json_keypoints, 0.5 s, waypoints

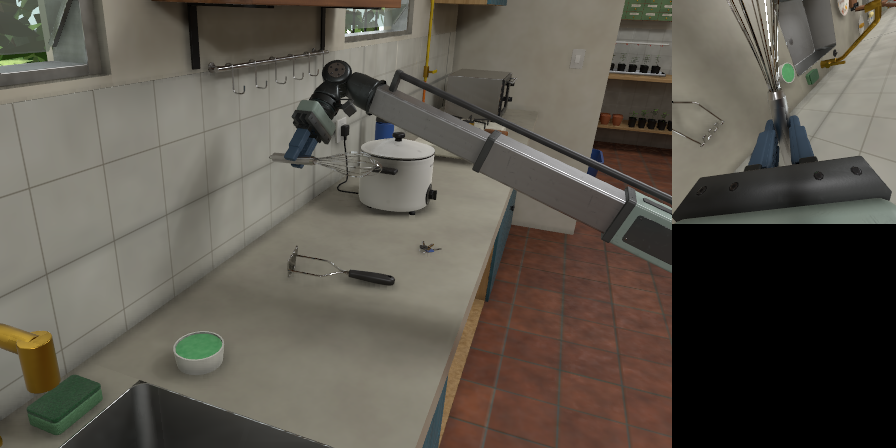R 820 -621 316, 59 39 -70, 63 32 71, 19. Camera 1168 438 627, -36 -85 -38, -93 38 3
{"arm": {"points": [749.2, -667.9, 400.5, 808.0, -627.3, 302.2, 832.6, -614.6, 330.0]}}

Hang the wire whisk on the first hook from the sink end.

{"arm": {"points": [733.1, -736.5, 475.4, 815.8, -676.0, 412.0, 822.4, -669.7, 429.8]}}
